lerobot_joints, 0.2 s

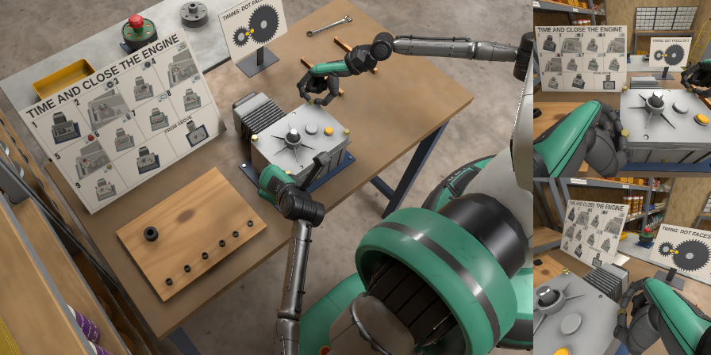R joints 49 47 -68 87 88 -35 16, 516 -97 1003, -18 53 -83, 95 31 -1, 0, tips 17 37 106, 20 60 107, 6 43 66, -9 40 58, -21 40 53. L joints -3 43 -34 128 6 -54 86, 390 91 999, 18 -55 -82, -95 -31 0, 2, tips 18 -35 105, 19 -59 106, 6 -44 71, -10 -41 63, -21 -40 57. Torso joints 437. Base. Camera 5 471 1926, 39 -32 -87, -63 -78 0
{"right_j1.pos": 49.4, "right_j2.pos": 47.0, "right_j3.pos": -67.8, "right_j4.pos": 86.5, "right_j5.pos": 88.4, "right_j6.pos": -35.3, "right_j7.pos": 16.1, "right_grip.pos": 0, "right_thumb_x.pos": 17.1, "right_thumb_y.pos": 36.8, "right_thumb_z.pos": 105.9, "right_index_x.pos": 20.4, "right_index_y.pos": 60.1, "right_index_z.pos": 107.4, "right_middle_x.pos": 6.2, "right_middle_y.pos": 43.3, "right_middle_z.pos": 65.6, "right_ring_x.pos": -9.5, "right_ring_y.pos": 40.4, "right_ring_z.pos": 58.4, "right_little_x.pos": -21.1, "right_little_y.pos": 39.9, "right_little_z.pos": 52.5, "left_j1.pos": -2.9, "left_j2.pos": 43.4, "left_j3.pos": -33.7, "left_j4.pos": 128.1, "left_j5.pos": 6.4, "left_j6.pos": -54.4, "left_j7.pos": 85.7, "left_grip.pos": 2, "left_thumb_x.pos": 18.1, "left_thumb_y.pos": -35.0, "left_thumb_z.pos": 105.0, "left_index_x.pos": 18.6, "left_index_y.pos": -59.4, "left_index_z.pos": 106.5, "left_middle_x.pos": 6.2, "left_middle_y.pos": -43.7, "left_middle_z.pos": 70.9, "left_ring_x.pos": -9.7, "left_ring_y.pos": -41.0, "left_ring_z.pos": 62.9, "left_little_x.pos": -20.9, "left_little_y.pos": -39.6, "left_little_z.pos": 56.7, "t1.pos": 436.9, "forward.pos": 0.0, "left.pos": 0.0, "turn_left.pos": 0.0}

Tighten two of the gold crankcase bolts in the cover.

{"right_j1.pos": 44.6, "right_j2.pos": 49.6, "right_j3.pos": -66.2, "right_j4.pos": 96.2, "right_j5.pos": 56.9, "right_j6.pos": -32.2, "right_j7.pos": 54.3, "right_grip.pos": 0, "right_thumb_x.pos": 20.0, "right_thumb_y.pos": 52.9, "right_thumb_z.pos": 94.9, "right_index_x.pos": 21.2, "right_index_y.pos": 44.5, "right_index_z.pos": 97.7, "right_middle_x.pos": 6.2, "right_middle_y.pos": 43.2, "right_middle_z.pos": 63.5, "right_ring_x.pos": -10.5, "right_ring_y.pos": 41.4, "right_ring_z.pos": 56.9, "right_little_x.pos": -20.9, "right_little_y.pos": 40.4, "right_little_z.pos": 51.7, "left_j1.pos": 5.4, "left_j2.pos": 52.3, "left_j3.pos": -38.2, "left_j4.pos": 124.1, "left_j5.pos": 26.9, "left_j6.pos": -42.8, "left_j7.pos": 70.7, "left_grip.pos": 0, "left_thumb_x.pos": 18.0, "left_thumb_y.pos": -36.8, "left_thumb_z.pos": 104.8, "left_index_x.pos": 19.3, "left_index_y.pos": -55.8, "left_index_z.pos": 106.5, "left_middle_x.pos": 6.1, "left_middle_y.pos": -43.7, "left_middle_z.pos": 71.3, "left_ring_x.pos": -9.8, "left_ring_y.pos": -40.6, "left_ring_z.pos": 63.4, "left_little_x.pos": -21.0, "left_little_y.pos": -39.5, "left_little_z.pos": 56.9, "t1.pos": 435.3, "forward.pos": 0.0, "left.pos": -0.2, "turn_left.pos": 0.0}
